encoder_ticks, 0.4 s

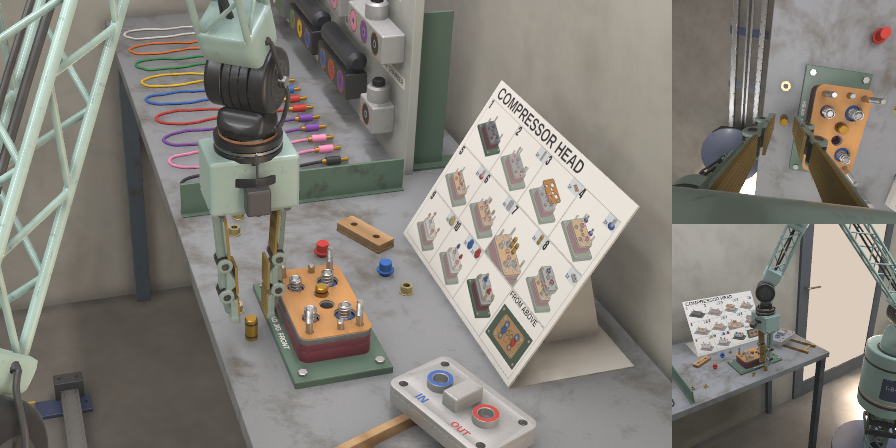R joints 77 35 121 0 24 -36, 174 -623 65, 0 0 -100, -65 -76 0, 37. Torso joints 99. Base. Camera -591 392 930, 45 -74 -50, -84 -54 3
2924,2444,3427,2049,2322,1633,37,99,0,0,2048

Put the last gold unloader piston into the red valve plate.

2923,2460,3429,2050,2303,1633,37,99,0,0,2048
